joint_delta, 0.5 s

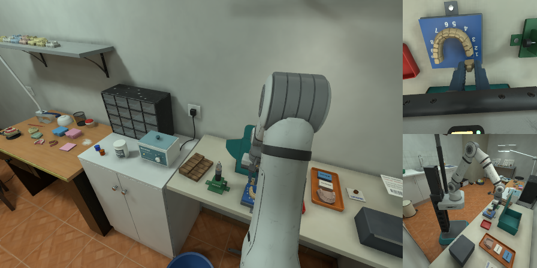R joints 32 27 112 -1 42 9, 467 -257 76, -2 0 -100, 65 76 -1, 14. Torso joints 493. Base. Camera 8 123 692, 79 -26 -56, -31 -95 0

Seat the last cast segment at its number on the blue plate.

R499511508500481501496
